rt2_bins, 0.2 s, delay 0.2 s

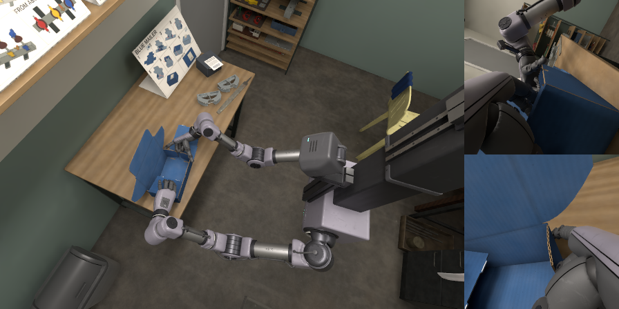R 700 -49 879, -12 80 -58, 96 -5 -27, 96, tips 26 -30 115, 29 136 105, 5 40 64, -11 38 58, -27 36 54. L 693 130 885, 47 -43 -77, 18 90 -40, 66, tips 15 -11 125, 25 -96 126, 5 -88 125, -14 -88 122, -36 -84 110. Base. Camera 429 355 1940, 3 -43 -90, -96 -27 10

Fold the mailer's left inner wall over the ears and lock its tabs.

0 128 128 128 128 128 128 22 128 128 128 128 128 128 128 128 128 128 128 128 128 128 128 129 129 125 144 129 137 110 128 127 128 128 130 128 128 129 128 128 130 128 128 130 128 128 128 128
